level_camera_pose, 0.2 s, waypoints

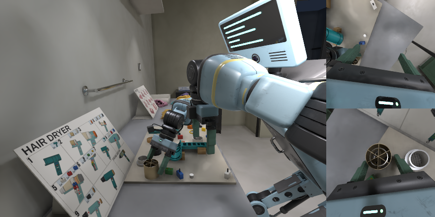R -57 381 586, -44 82 -37, -65 0 76, 75. L 111 222 470, 1 100 0, 14 0 -99, 110. Base. Camera 424, -1 23 97, 100 5 0
R486595397456582463435500576075 L528555368501600500514500401110 B500500500

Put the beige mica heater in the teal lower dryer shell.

R486595397456582463435500576053
